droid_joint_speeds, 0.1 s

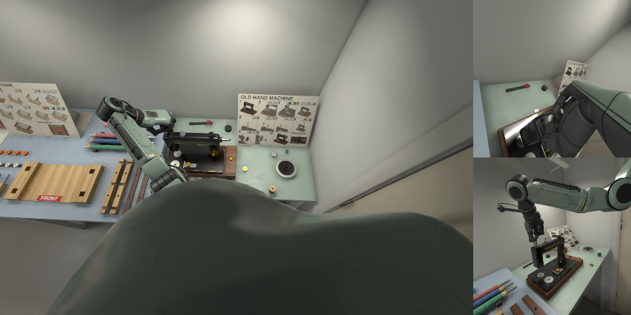R joints -20 36 71 -39 -109 87, 691 96 263, 0 0 -100, 19 -98 0, 10, tips 22 36 129, 24 75 131, 8 54 75, -13 52 67. Torso joints 821. Base. Camera 90 -23 981, 43 -17 -89, -36 -93 0

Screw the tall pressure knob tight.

[0.08, -0.45, 0.78, 0.24, 0.65, -1.43, 0.89, -0.001, -0.014, 0.000, 0.000, 0.014, 0.000, 0.000, 0.000, 0.000, 0.000, 0.000, 0.000, 0.000, 0.000, 0.000, 0.00]
